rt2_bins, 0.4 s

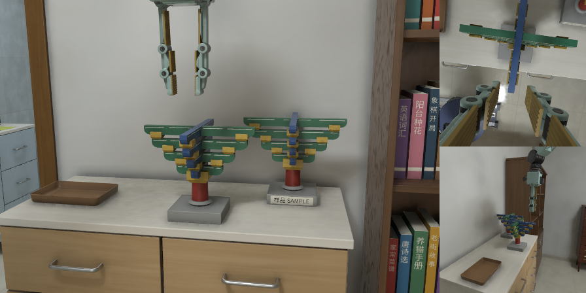R 662 -420 328, 3 0 -100, 0 -100 0, 46. Camera -260 -679 378, 96 19 -19, 20 -98 -1

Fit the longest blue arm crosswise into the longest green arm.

0 97 128 148 128 128 128 101
